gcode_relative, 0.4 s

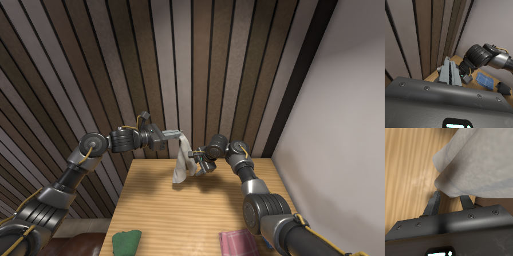R 654 -19 955, 18 39 -90, 87 37 34, 43. L 656 63 1173, 51 -82 -27, -85 -53 0, 3. Base. Head 0 38. Camera 137 0 1609, 79 0 -62, 0 -100 0

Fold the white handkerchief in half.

T1 G91 G1 X-1.6 Y2.6 Z0.2 A0.0 B0.0 C0.0 S0.4
T2 G91 G1 X0.0 Y0.0 Z0.0 A0.0 B0.0 C0.0 S5.5
